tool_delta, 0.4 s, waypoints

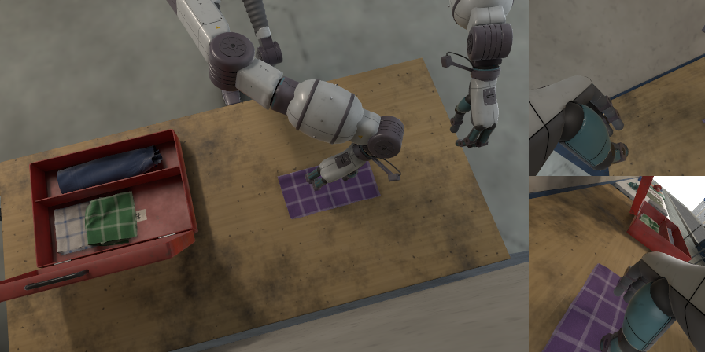R 161 1150 337, -2 100 1, -97 -2 -25, 70, tips 21 13 153, 30 103 155, 6 103 155. L 503 1027 432, -9 98 -17, -30 14 94, 22, tips 22 -37 153, 30 -80 154, 6 -79 154. Base. Camera 2020, -3 96 29, 100 4 0

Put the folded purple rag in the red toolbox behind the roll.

R500500549500501500501t500500500i500500500m500500500 L500500500500500500499t500501500i500500500m500500499 B500500500
